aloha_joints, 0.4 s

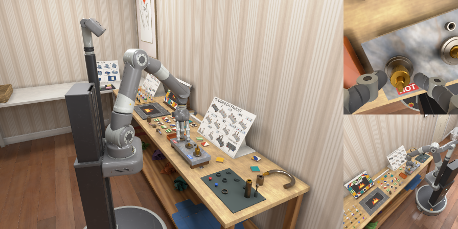R joints -47 17 -13 117 -12 56 112, 434 252 109, -1 -4 -100, -10 -99 4, 39, tips 0 -32 175, 30 119 161, 0 30 179, -30 121 160. Torso joints 622. Base. Camera 159 -1099 822, 14 91 -39, 99 -16 -1
[-0.818, 0.293, -0.235, 2.045, -0.208, 0.984, 1.962, 0.25, 0.000, -0.032, 0.175, 0.030, 0.119, 0.161, 0.000, 0.030, 0.179, -0.030, 0.121, 0.160, 0.622, 0.000, 0.000, 0.000]

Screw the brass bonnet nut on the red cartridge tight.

[-0.698, 0.273, -0.091, 2.069, -0.272, 0.933, 1.193, 0.25, 0.000, -0.033, 0.175, 0.030, 0.124, 0.158, 0.000, 0.030, 0.178, -0.030, 0.124, 0.157, 0.622, 0.000, 0.000, 0.000]
